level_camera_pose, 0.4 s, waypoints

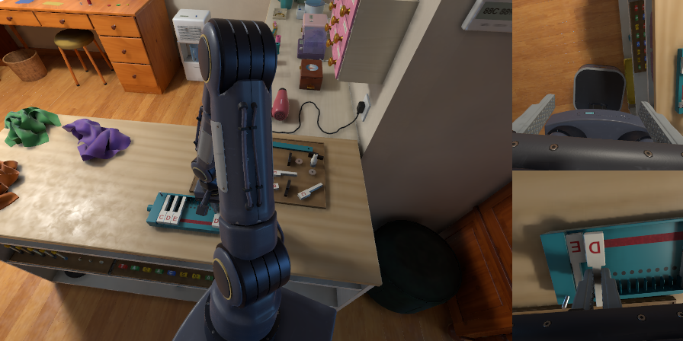R -115 695 392, -1 100 0, -99 -1 14, 9. L -390 360 33, 0 100 0, 37 0 93, 110. Base. Head -68 52. Camera 1535, 0 79 62, 100 0 0
R471674348499600500401499514009 L402590258500600500537500593110 B500500500 E500500

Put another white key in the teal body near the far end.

R471675348500600500401500515000
